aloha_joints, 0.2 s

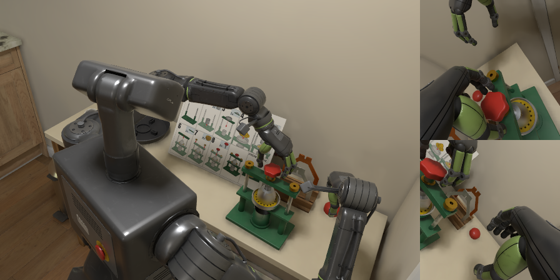R joints 38 35 -2 116 57 -96 -7, 498 -250 276, 21 5 -98, 80 56 20, 62, tips 15 8 124, 21 85 125, 4 85 125, -13 86 122, -28 88 109. L joints 92 21 -83 91 91 -61 0, 486 -57 261, 0 0 -100, -34 94 0, 61, tips 15 -9 124, 24 -84 126, 7 -84 125, -10 -41 61, -22 -40 55. Torso joints 468. Base. Camera -222 -473 977, 56 55 -62, 73 -68 7
[1.606, 0.362, -1.451, 1.584, 1.597, -1.058, 0.006, 0.63, 0.015, -0.009, 0.124, 0.024, -0.084, 0.126, 0.007, -0.084, 0.125, -0.010, -0.041, 0.061, -0.022, -0.040, 0.055, 0.665, 0.619, -0.038, 2.022, 1.003, -1.676, -0.114, 0.64, 0.015, 0.008, 0.124, 0.021, 0.085, 0.125, 0.004, 0.085, 0.125, -0.013, 0.086, 0.122, -0.028, 0.088, 0.109, 0.468, 0.000, 0.000, 0.000]

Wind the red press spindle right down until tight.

[1.661, 0.356, -1.515, 1.711, 1.314, -1.100, 0.604, 0.63, 0.015, -0.009, 0.124, 0.024, -0.085, 0.126, 0.007, -0.085, 0.126, -0.010, -0.040, 0.064, -0.022, -0.040, 0.056, 0.667, 0.619, -0.038, 2.020, 1.003, -1.677, -0.115, 0.65, 0.015, 0.008, 0.124, 0.021, 0.085, 0.125, 0.004, 0.085, 0.125, -0.013, 0.085, 0.122, -0.028, 0.088, 0.109, 0.467, 0.000, 0.000, 0.000]
